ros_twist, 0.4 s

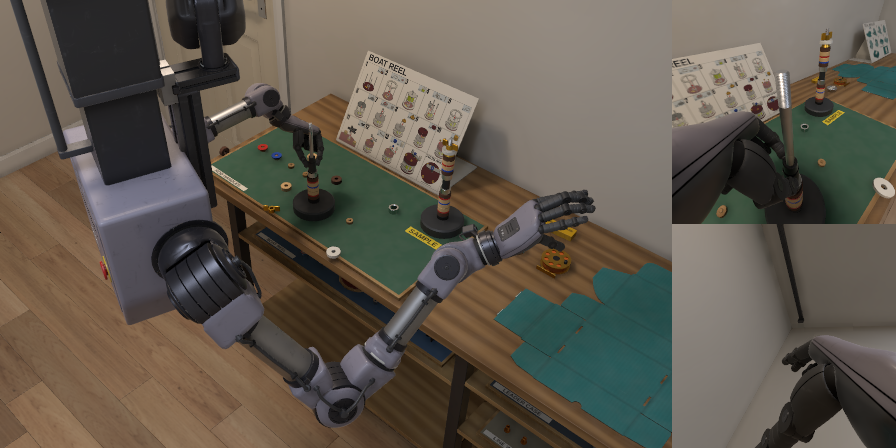R 684 -318 495, 92 -36 -18, 16 -9 98, 96, tips 15 -12 123, 26 105 124, 5 106 125, -16 106 122, -40 102 103. L 525 471 171, -6 -47 -88, -100 2 6, 6, tips 16 -31 124, 22 -60 126, 5 -45 63, -12 -43 56, -28 -41 51. Base. Camera -125 -1034 1369, 33 68 -66, 90 -44 -1

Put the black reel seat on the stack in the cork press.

right_twist: {linear: {x: 0.000, y: 0.000, z: 0.000}, angular: {x: 0.00, y: 0.00, z: 0.00}}
right_gripper: {position: 0.096}
right_thumb: {thumb_x: 0.000, thumb_y: 0.000, thumb_z: 0.000}
right_index: {index_x: 0.000, index_y: 0.000, index_z: 0.000}
right_middle: {middle_x: 0.000, middle_y: 0.000, middle_z: 0.000}
right_ring: {ring_x: 0.000, ring_y: 0.000, ring_z: 0.000}
right_little: {little_x: 0.000, little_y: 0.000, little_z: 0.000}
left_twist: {linear: {x: 0.000, y: 0.000, z: 0.000}, angular: {x: 0.00, y: 0.00, z: 0.00}}
left_gripper: {position: 0.008}
left_thumb: {thumb_x: -0.005, thumb_y: 0.030, thumb_z: 0.008}
left_index: {index_x: 0.003, index_y: -0.030, index_z: 0.010}
left_middle: {middle_x: 0.000, middle_y: 0.000, middle_z: 0.000}
left_ring: {ring_x: 0.000, ring_y: 0.000, ring_z: 0.000}
left_little: {little_x: 0.000, little_y: 0.000, little_z: 0.000}
cmd_vel: {linear: {x: 0.000, y: 0.000}, angular: {z: 0.000}}
